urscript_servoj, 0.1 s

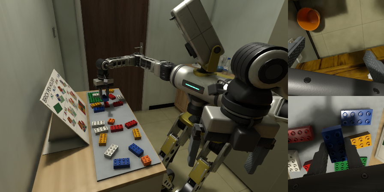R joints 86 92 -84 107 -89 91 -75, 343 -465 885, 0 0 -100, 100 -1 0, 30. L joints 130 59 -103 99 -66 108 -90, 400 300 1075, 0 0 -100, -75 66 0, 110. Torso joints 330. Base. Camera 677 380 1331, -55 -71 -43, -81 59 6
servoj([1.4941, 1.6061, -1.4651, 1.8665, -1.5571, 1.5940, -1.3008]) # right
rq_move(185) # right
servoj([2.2643, 1.0256, -1.8016, 1.7271, -1.1534, 1.8782, -1.5725]) # left
rq_move(0) # left
set_torso([0.330])
set_base([0.000, 0.000, 0.0000])

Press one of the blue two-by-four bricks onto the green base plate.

servoj([1.4683, 1.6429, -1.4557, 1.7322, -1.5605, 1.5823, -1.3845]) # right
rq_move(252) # right
